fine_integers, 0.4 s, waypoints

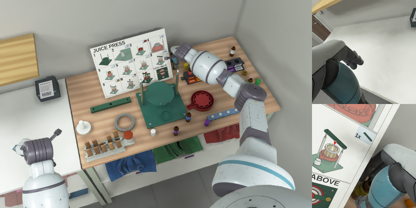R 547 -932 52, 0 0 -100, 52 -85 0, 32, tips 21 32 153, 34 85 154, 9 85 154. L 808 -34 290, 0 0 -100, -100 0 0, 119, tips 21 13 152, 30 -130 154, 6 -130 154. Base. Camera 157 163 1406, 23 -48 -84, -91 -41 -1
54740,-93196,5223,30218,8490,41,3247,2098,3190,15290,3362,8455,15449,932,8499,15405,80799,-3360,29046,22218,-22211,-6,11900,2142,1349,15195,2992,-12960,15360,582,-13012,15448,0,0,0

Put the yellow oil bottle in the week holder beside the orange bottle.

54725,-93166,5224,30190,8625,26,1826,2202,4208,15159,3321,7708,15366,925,7808,15323,80792,-3355,29058,22217,-22212,-4,11900,2134,1347,15195,2996,-12955,15362,582,-13005,15449,-12,88,8
